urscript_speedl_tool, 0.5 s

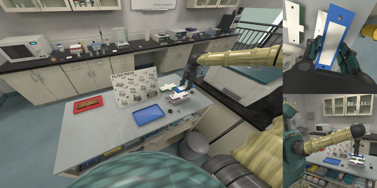R 370 512 622, 0 100 0, 41 0 -91, 55. Base. Head -14 44. Camera 688, 0 69 72, 100 0 0

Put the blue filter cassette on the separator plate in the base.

speedl(in_tool([-0.001, -0.046, 0.031, 0.00, 0.00, 0.00]), a=5)
rq_move(151)
set_base([0.000, 0.000, 0.000])
set_head([0.00, 0.00])
